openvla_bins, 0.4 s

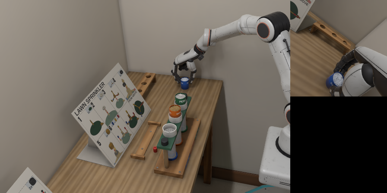R 217 -92 1845, 10 82 57, -91 -15 38, 40, tips 21 35 177, 34 95 178, 9 96 178, -14 58 91, -30 56 82. Base. Camera 1046, -9 -82 -57

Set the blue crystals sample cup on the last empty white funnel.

123 116 106 128 128 128 46 128 129 128 127 127 127 128 127 127 128 128 124 128 129 125 128 128 128
